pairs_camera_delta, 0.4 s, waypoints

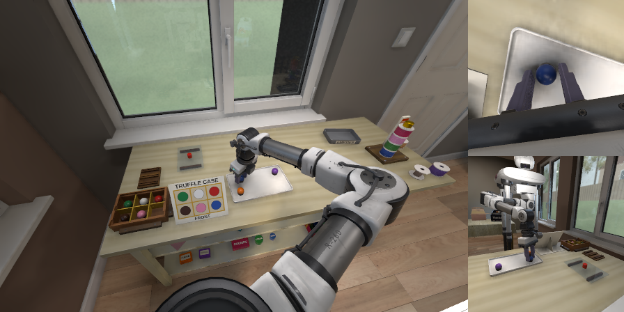R 30 93 770, -9 67 74, 70 -48 52, 36. Base. Camera 1376, 0 -74 -68

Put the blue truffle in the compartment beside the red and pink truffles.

position x=+1 y=-1 z=-1 rotation rx=+0.1 ry=+0.0 rz=+0.0 grip=-8 | base forward=+0 left=+0 turn_left=+0.0
